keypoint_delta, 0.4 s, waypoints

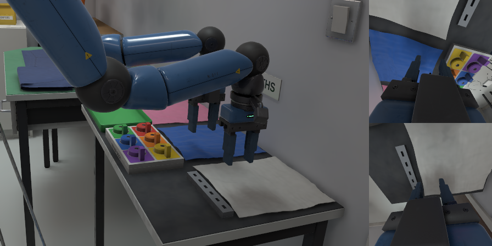R 149 381 849, 0 100 0, 92 0 40, 44. L 73 376 1028, -1 100 0, -89 0 -45, 49. Base. Camera 472, 2 34 94, 100 -7 0

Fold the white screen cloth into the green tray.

R508500494497500498505500502 L512504482502499506498499494 B500500500
